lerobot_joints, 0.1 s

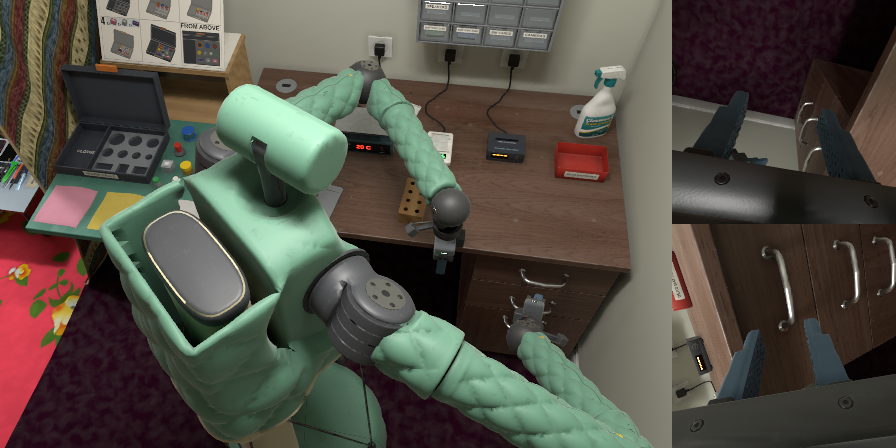R joints 60 67 -109 120 -24 -36 -2, 632 -294 147, 77 33 -55, -43 -38 -82, 36. L joints 73 19 -91 130 74 -95 63, 434 -100 353, -1 0 -100, 75 66 0, 60. Torso joints 698. Base. Camera -247 -638 1673, 33 49 -81, 79 -62 -5
{"right_j1.pos": 59.7, "right_j2.pos": 67.1, "right_j3.pos": -108.7, "right_j4.pos": 120.2, "right_j5.pos": -23.5, "right_j6.pos": -36.4, "right_j7.pos": -1.7, "right_grip.pos": 32, "left_j1.pos": 73.5, "left_j2.pos": 18.6, "left_j3.pos": -91.1, "left_j4.pos": 130.4, "left_j5.pos": 73.7, "left_j6.pos": -95.2, "left_j7.pos": 62.7, "left_grip.pos": 55, "t1.pos": 698.2, "forward.pos": 0.0, "left.pos": 0.0, "turn_left.pos": 0.0}

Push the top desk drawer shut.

{"done": true}
